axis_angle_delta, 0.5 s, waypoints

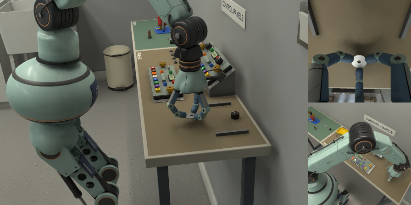R 383 -394 21, 0 -1 -100, -47 -88 1, 29, tips 0 -23 133, 19 11 132, -20 11 132. Base. Camera 231 -1361 542, 4 90 -43, 99 -8 -7

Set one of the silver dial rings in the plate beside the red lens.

position: -0.6 6.3 3.5; rotation: -0.03 -0.07 -1.00 0.7; gripper: 1.4; thumb: 0.0 0.6 -0.3; index: -0.8 -0.5 -0.5; middle: 0.8 -0.4 -0.5
base: 0.0 0.0 0.0
